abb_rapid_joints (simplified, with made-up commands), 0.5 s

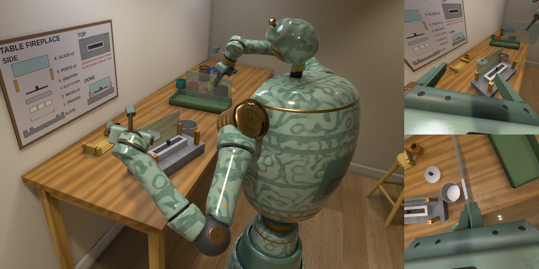R joints 112 35 -95 100 -120 90 20, 555 -124 273, 38 13 -92, 34 -94 0, 4. L joints -34 38 73 130 -88 74 -74, 328 450 302, 87 -42 -26, -49 -82 -29, 110. Torso joints 340. Base. Camera -421 811 761, 65 -58 -50, -64 -77 6
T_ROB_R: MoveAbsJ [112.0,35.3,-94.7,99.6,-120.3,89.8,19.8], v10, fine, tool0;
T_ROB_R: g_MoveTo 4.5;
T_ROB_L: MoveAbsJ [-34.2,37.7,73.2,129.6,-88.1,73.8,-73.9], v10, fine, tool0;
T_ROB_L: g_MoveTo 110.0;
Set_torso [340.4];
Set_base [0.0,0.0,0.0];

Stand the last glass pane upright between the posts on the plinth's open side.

T_ROB_R: MoveAbsJ [115.4,26.3,-90.1,91.1,-110.3,90.6,-0.7], v200, fine, tool0;
T_ROB_R: g_MoveTo 0.2;
T_ROB_L: MoveAbsJ [-34.2,37.6,73.2,129.7,-88.2,73.8,-73.9], v10, fine, tool0;
